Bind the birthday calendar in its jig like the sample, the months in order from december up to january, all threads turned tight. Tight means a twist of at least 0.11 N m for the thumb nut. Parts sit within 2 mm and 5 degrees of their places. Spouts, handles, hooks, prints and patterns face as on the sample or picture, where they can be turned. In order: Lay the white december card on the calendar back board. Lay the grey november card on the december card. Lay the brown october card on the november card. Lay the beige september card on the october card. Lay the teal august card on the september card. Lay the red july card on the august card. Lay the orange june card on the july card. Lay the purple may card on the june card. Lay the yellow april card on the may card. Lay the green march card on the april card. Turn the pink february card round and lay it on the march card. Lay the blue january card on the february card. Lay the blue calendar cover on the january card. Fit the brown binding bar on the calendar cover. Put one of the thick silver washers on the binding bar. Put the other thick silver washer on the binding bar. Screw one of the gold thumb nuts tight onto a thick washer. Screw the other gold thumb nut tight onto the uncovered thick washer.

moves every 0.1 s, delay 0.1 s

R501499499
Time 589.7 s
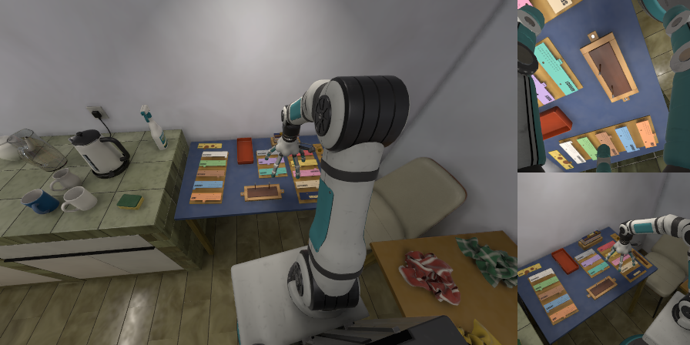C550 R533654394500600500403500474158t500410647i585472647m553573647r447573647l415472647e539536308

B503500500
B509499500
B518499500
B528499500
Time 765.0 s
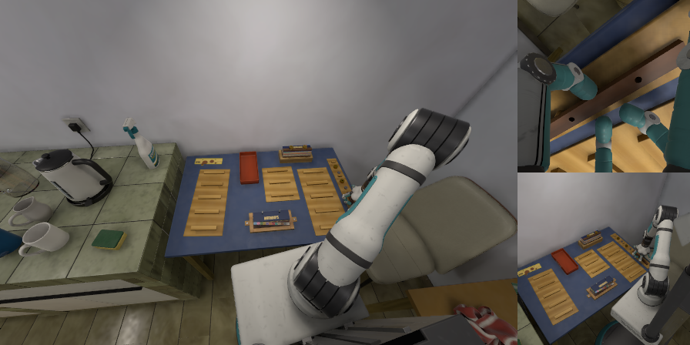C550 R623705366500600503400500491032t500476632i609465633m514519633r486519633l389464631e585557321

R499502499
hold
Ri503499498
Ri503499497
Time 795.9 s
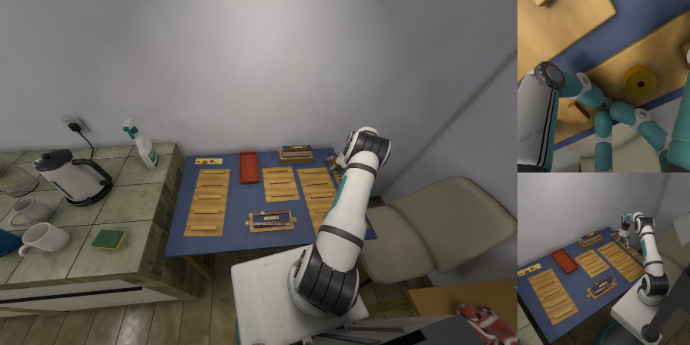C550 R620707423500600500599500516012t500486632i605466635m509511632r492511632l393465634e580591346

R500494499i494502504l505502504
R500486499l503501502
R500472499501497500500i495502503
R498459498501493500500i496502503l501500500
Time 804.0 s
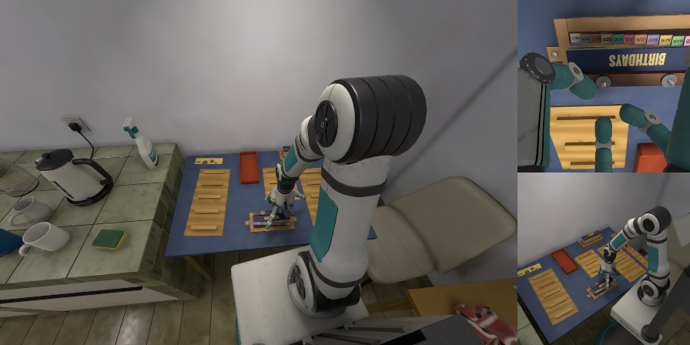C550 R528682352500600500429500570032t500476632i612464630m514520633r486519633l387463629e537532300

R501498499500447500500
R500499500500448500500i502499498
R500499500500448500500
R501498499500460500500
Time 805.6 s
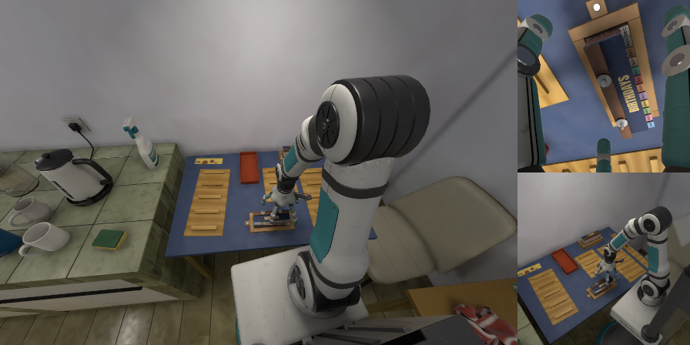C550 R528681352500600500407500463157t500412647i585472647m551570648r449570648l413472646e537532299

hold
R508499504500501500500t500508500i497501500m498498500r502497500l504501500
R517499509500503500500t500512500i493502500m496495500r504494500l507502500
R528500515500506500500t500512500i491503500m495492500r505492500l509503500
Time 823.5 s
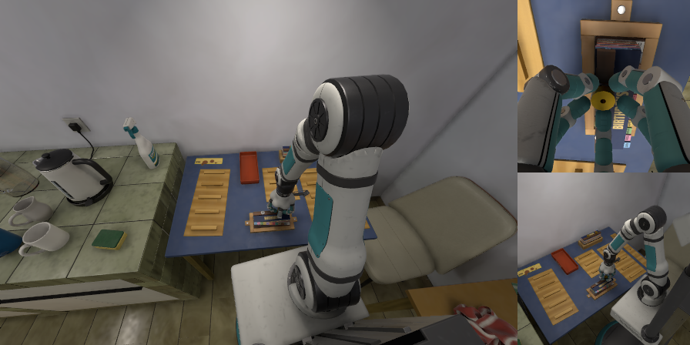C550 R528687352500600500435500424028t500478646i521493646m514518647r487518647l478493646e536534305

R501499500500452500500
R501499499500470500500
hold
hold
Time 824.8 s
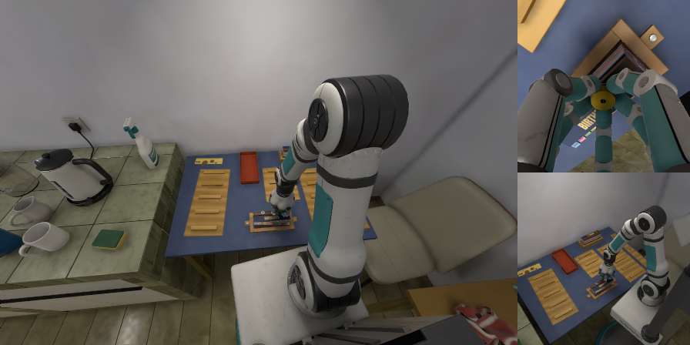C550 R528687352500600501483501401020t500481647i518494646m511514647r490514646l482494647e536534305

R501499499500551500500i492503496r505493496
R501499499500552500500l509501496
R501499500500552501500
R501499500500553501500
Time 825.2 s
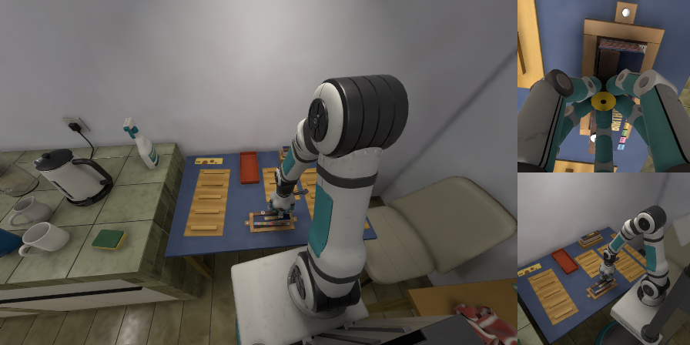C550 R528687352500600501427501432019t500482646i517494646m511514646r490514646l482495646e536534305

R501499499500553501500
R500499499500552500500
R501499499499552500500
R501500499500553501500
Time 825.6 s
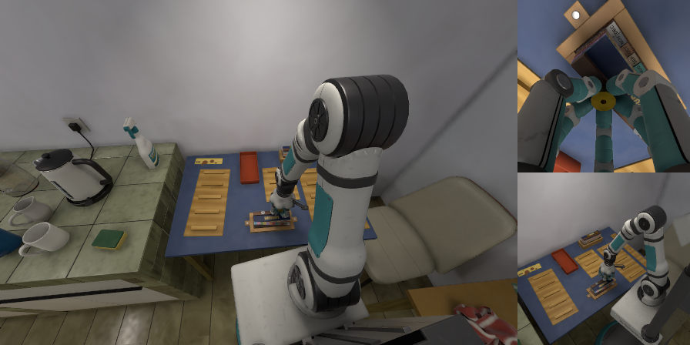C550 R528687352500600501401500513019t500482646i517495646m511514646r490514646l482494646e536534305

R501500499500553501500
R501499499500552501500
R501499499500552501500
R501500499500552501500
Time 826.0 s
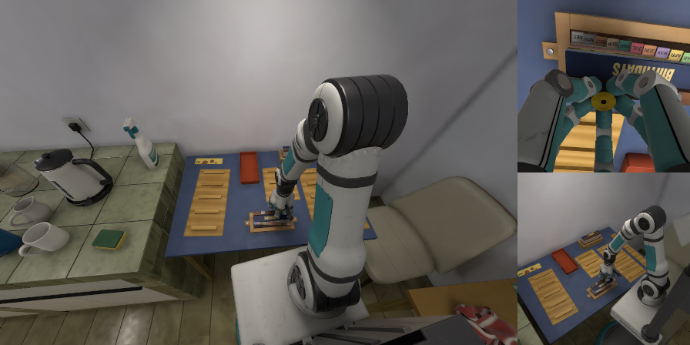C550 R528687352500600501432499573019t500482646i517495646m511514646r490514646l483494646e536534305

R501500499500553500500m493494496r504492496
R500499499499553500500
R500499499500552501500
R501500499500552501500
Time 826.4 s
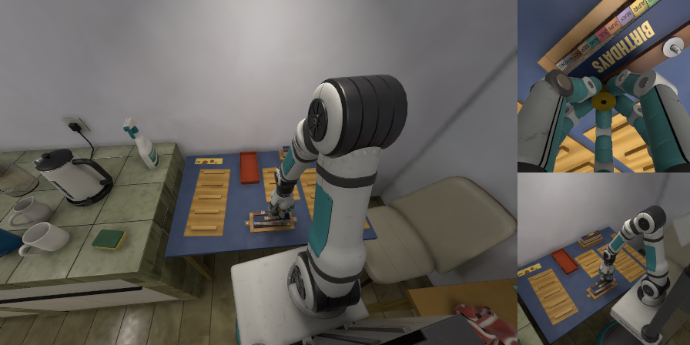C550 R528687352500600500504500600019t500483646i517495646m510514646r490514646l483494646e536534305

R501500499500553501500
R501500499500553500500
R501499499500552500500
R501499499500552501500
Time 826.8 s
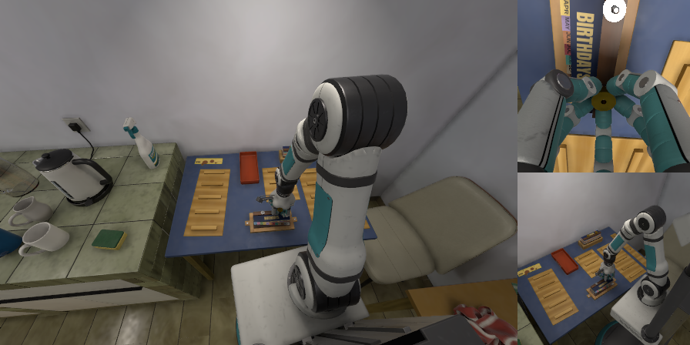C550 R528688352500600500580499560019t500483646i517495646m510514647r490514646l483494646e536534305

R501500499500552501500
R501500499500552500500
R501500499500553500500
R501500499500553500500
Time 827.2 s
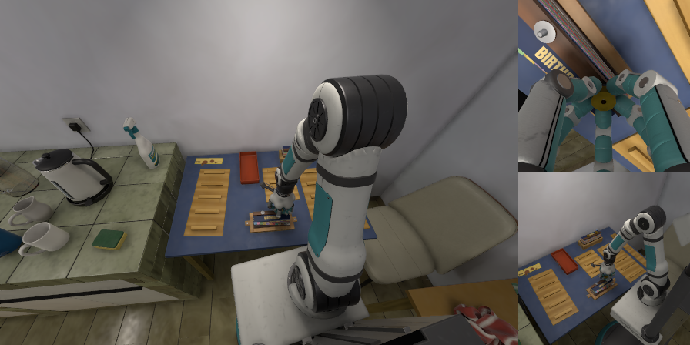C550 R528688352500600500599500486019t500483646i517495646m510514647r490514646l483494646e536534305

R501499499500552501500
R501500499500552501500
R501500499500552500500i493501497m494493495r505493496l509502495
R501499499500539500500
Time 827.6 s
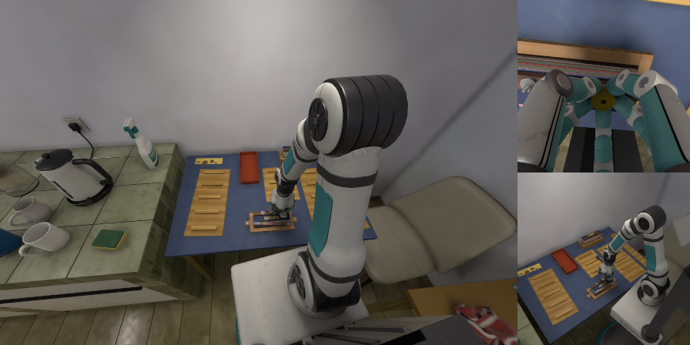C550 R528688352499600500567501426019t500482646i517495646m510514646r490514646l483494646e536534305

R501500499500518500500
hold
hold
R501499499500498500500t500505498i495501498m496496497r503495497l506501497
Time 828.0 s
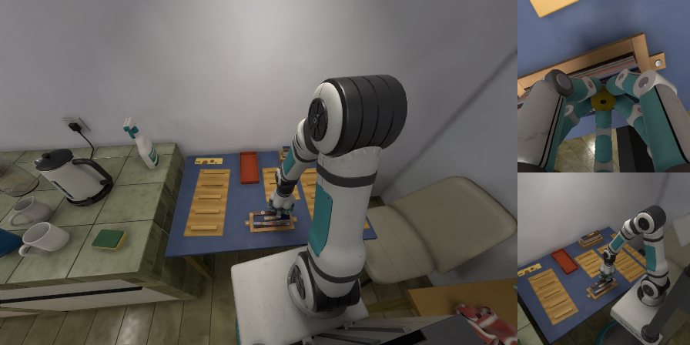C550 R528688352500600500537500407019t500482647i517494646m511514646r490514646l483494646e536534305

R501499499500497500500t500501499i498500499m499499499r501499499l502500499
R501500499500497500500t500499500i501500500m500501500r500501500l499500500
R501500499500494500500r500501500
R501499500501477500500t500499500i501500500m501501500r500501500l499500500
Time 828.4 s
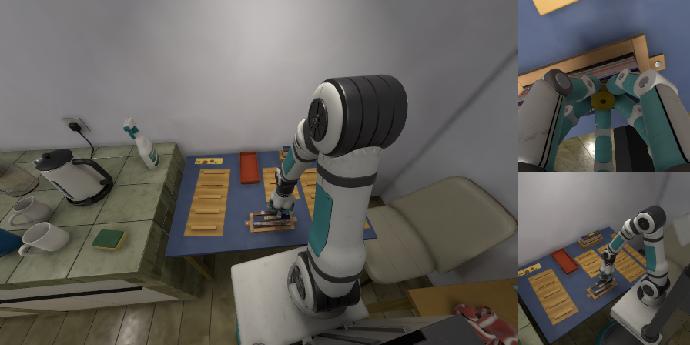C550 R528688352500600500540500408021t500481647i518494646m511514646r489514646l482494646e536534305

R501499500501458500500i501499500r499501500
R500499499500449500500t500498500i502498500m502502500r499502500l498499500
R500499499500448499500i502499500l499500500
R501499500500448499500i501500500
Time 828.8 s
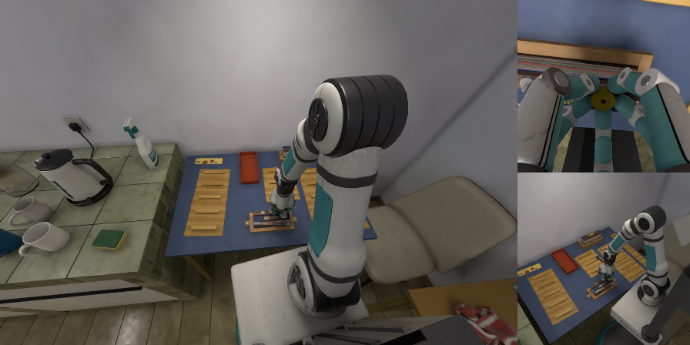C550 R528687352500600500586500449025t500479647i520493646m512516647r488516647l480493646e536534305

R501499500500447500500r499501500
R501500500500447500500m500501500r499501500l499500500
R501500499500448500500t500499500
R501499499500448500500
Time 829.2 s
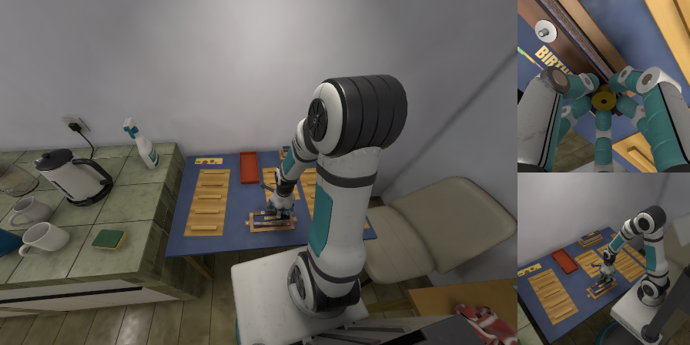C550 R528688352500600501599500516027t500478647i521493646m513517646r487517647l480493646e536534305

R501499499500447500500
R501499499500447500500
R501499500500448500500i501500500
R501499500500448500500
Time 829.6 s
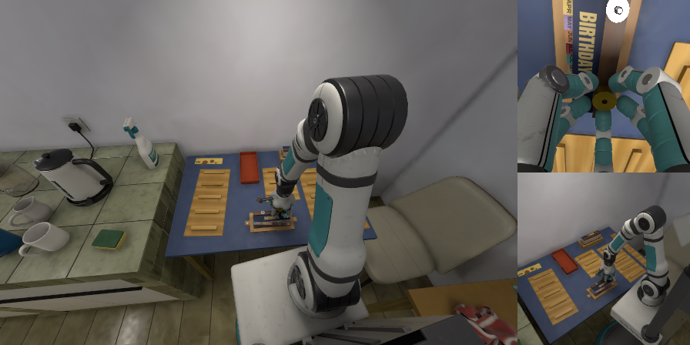C550 R528687352500600501550500587028t500477647i521493646m513518647r487518647l479493646e536534305

R501499499500447500500
R501499499500447500500
R501499499501448499500
R500499500501448499500
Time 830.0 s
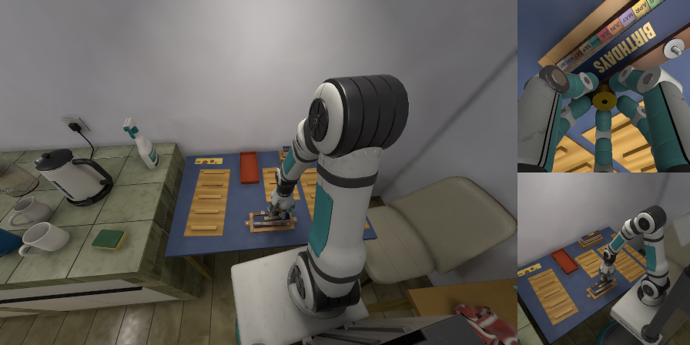C550 R528687352500600500483500599028t500477647i522493646m513518647r487518647l479493646e536534305

R500499500500447500500
R501499500500447500500
R501499499500448500500
R501499499500448499500
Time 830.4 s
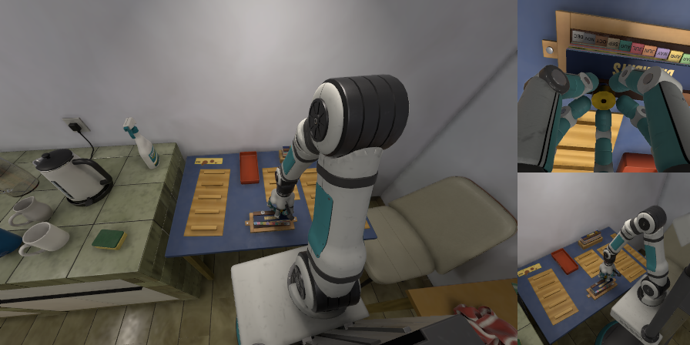C550 R528687352500600501418499557028t500477647i522493646m513518647r487518647l479493646e536534305

R501499499500447499500
R501499499500447500500
R501499500500448500500
R501500500500448500500
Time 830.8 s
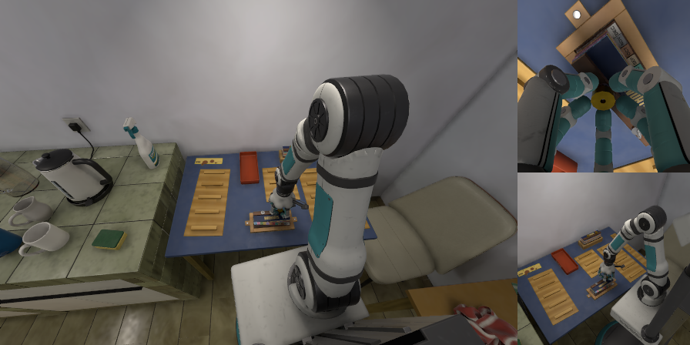C550 R528687352500600500404500472028t500477647i522493646m513518647r487518647l479493646e536534305

R500500499500447500500
R501499499501448500500
R501499499501448500500
R501499499500448500500
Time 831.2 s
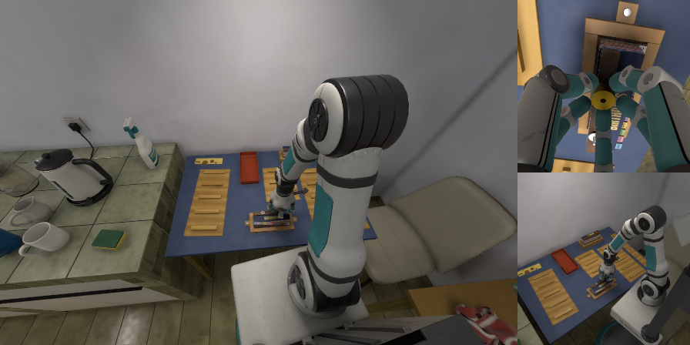C550 R528687352500600501444500417028t500477647i522493646m513518647r487518647l479493646e536534305

R501499500500461500500
R501499500500482500500
hold
hold
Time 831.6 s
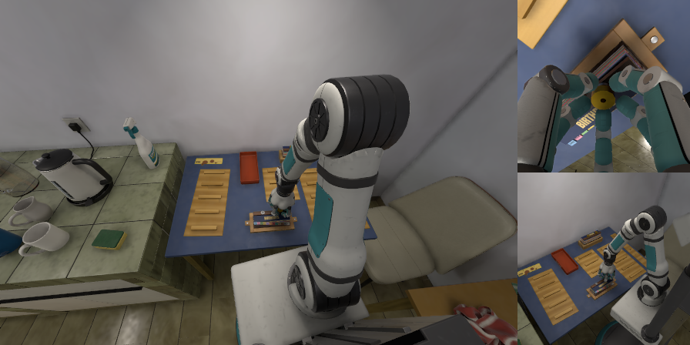C550 R528687352500600500495500400028t500477647i522493646m513518647r487518647l479493646e536534305

R501499499500501500500t500503500i499500500m499498500r502498500l502500500
R501499499500502500500t500506500i496501500m497496500r503496500l504501500
R501500499501503500500r503496500l504501500
R501500500501503500500t500501499i496501500m497496500r504495499l505502500
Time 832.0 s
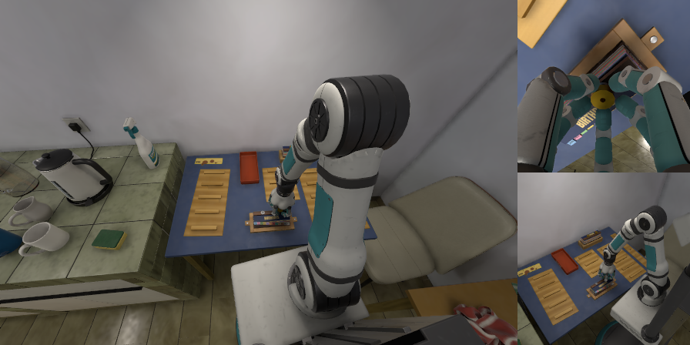C550 R528687352500600500494500400024t500480647i521494646m512516647r488516647l480493647e536534305

R501499499500503500500t500500499i496501500m500499500r501499499l501500500
R501500499500506500500i495501500
R501500500500524500500t500505498i497501498m497496497r503495497l505502497
R500500500500542501500t500507497i495503496m494494496r505492496l508503496
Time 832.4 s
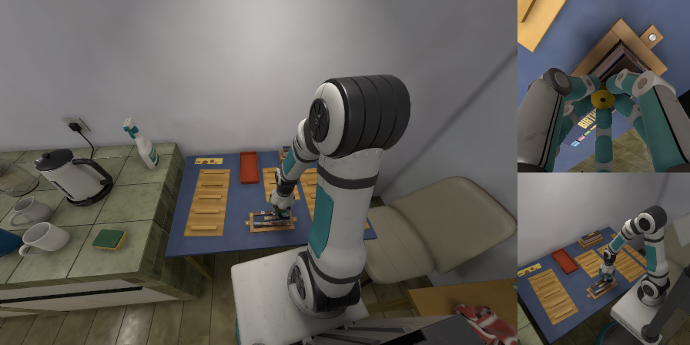C550 R528687352500600501488501401022t500480647i517494647m511514647r489516647l482494647e536534304

R500500500500550501500i494503495m494494496r506491495l510502495
R501499499500552500500t500507497i492504495m493493495r506490495l510502495
R501499499500553500500l510502495
R501499499500553501500
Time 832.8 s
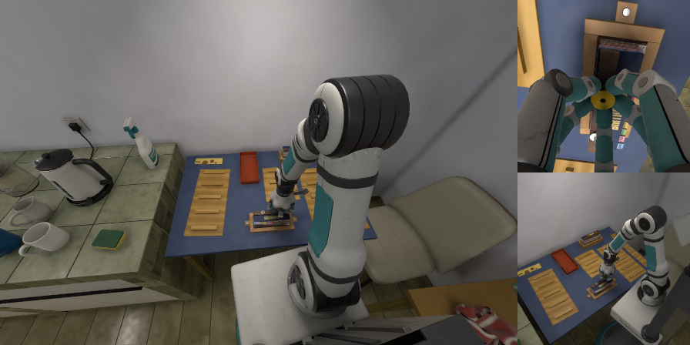C550 R528687352500600501427501432019t500482646i517494646m510513646r490515647l483495647e536534305

R501499499500553501500r505490495
R501499499500553501500
R501499499499552500500
R501499499499552500500
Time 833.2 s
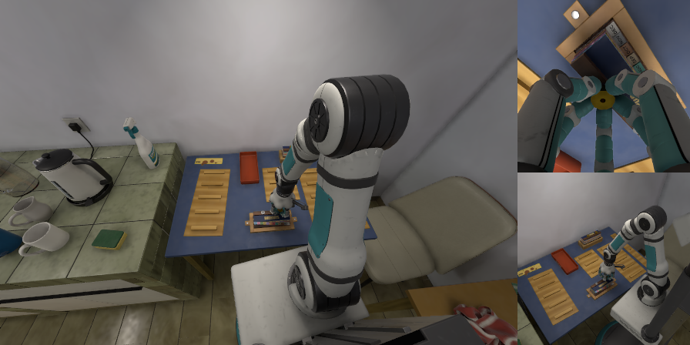C550 R528687352500600501400500504019t500482647i517494646m510513646r490515647l483495647e536534304

R501500500500553501500
R501500499500553501500
R501499499500552500500
R501499499500552500500i493505496
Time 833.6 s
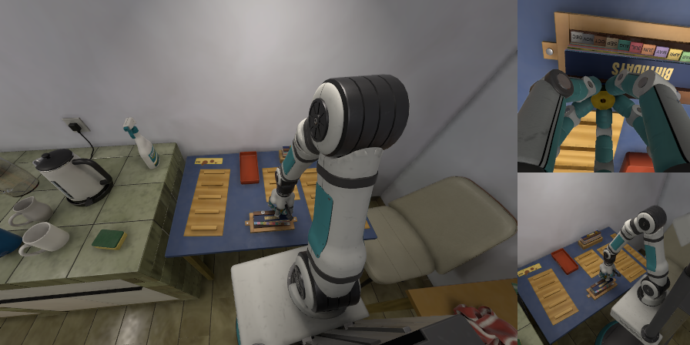C550 R528687352500600501433499574019t500482647i517494646m510513646r490515647l483495646e536534305

R501500499500553501500
R501500499500553501500
R501500499500552501500
R501500499500552501500
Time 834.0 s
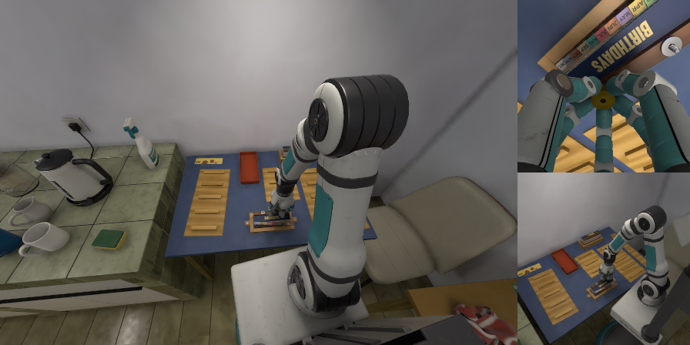C550 R528687352500600501515499599019t500482647i517495646m510514646r490515647l483495646e536534305

R501499498500553501500
R501499498500553500500
R501500499500552500500
R501500499500552501500
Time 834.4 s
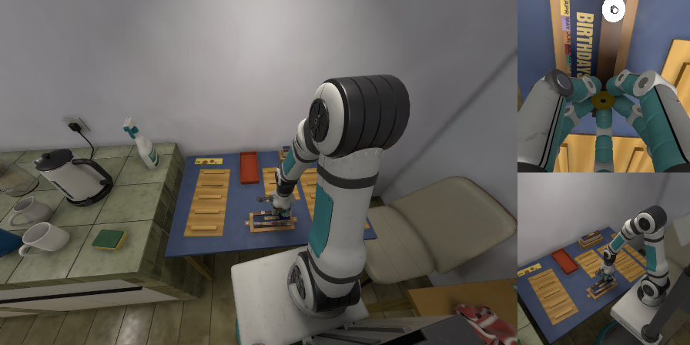C550 R528687352500600501574499567019t500482647i517495646m510514646r490515647l483495646e536534305

R501500499500553501500
R500500499500553501500
R500500499500552501500
R501500499500552500500r505489494l510502495
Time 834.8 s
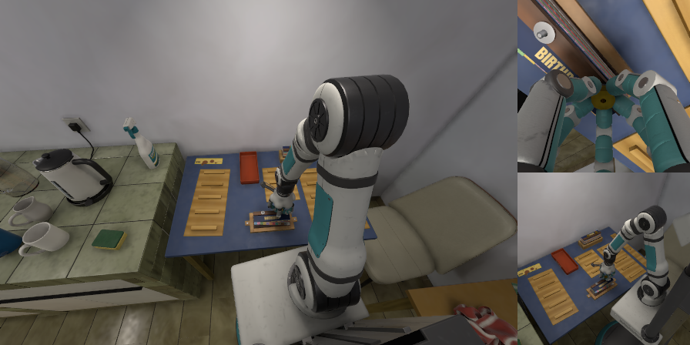C550 R528687352500600501600500494019t500482647i517495646m510514646r490515647l483495646e536534305

R501500499500553500500
R501500499500553500500
R501500499500552501500
R500500499500539501500
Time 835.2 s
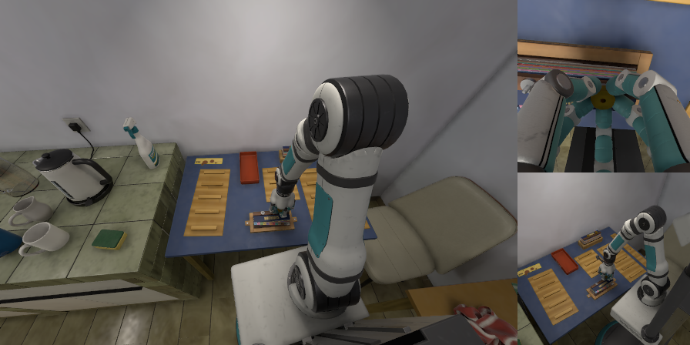C550 R528687352500600500566500425019t500482647i517495646m510513646r490514647l483494646e536534305

R501499499500518500500
hold
Rt500506497i494504497m495495497r505491495l509502496
Rt500504498i496503498m496496498r504492496l507502497
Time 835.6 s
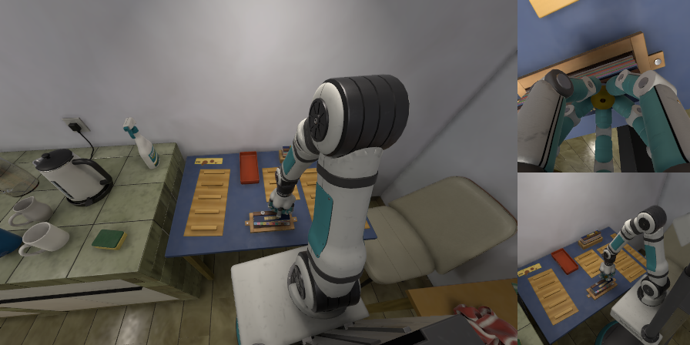C550 R528687352500600500536500407019t500482647i517495646m510514646r489514647l483494646e536534305

R500500499500499500500t500502499i498502499m498498499r502496498l503501499
R500500500500498500500t500501500i500500499m500500499r500499500l500500499
R501500500500497500500t500499500i500500499r500501500l499500500
R501500499501497500500i501500500m500500499r500501500
